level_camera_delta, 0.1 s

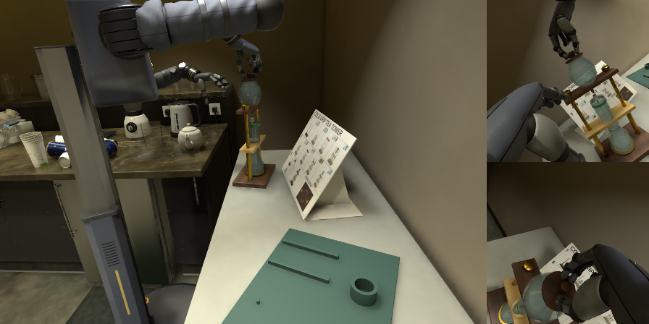R 15 103 1140, 1 100 3, 92 -3 39, 25, tips 15 27 124, 24 66 125, 7 67 125, -10 41 64, -22 40 58. L -139 192 1297, 39 83 -40, -74 54 39, 96, tips 15 12 123, 21 -106 124, 4 -106 125, -13 -107 122, -28 -104 102. Camera 1383, -3 37 93, 100 7 0

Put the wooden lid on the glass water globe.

R500492498500500500514t500490500i500510500m500509500r500500501l501500501 L500500500
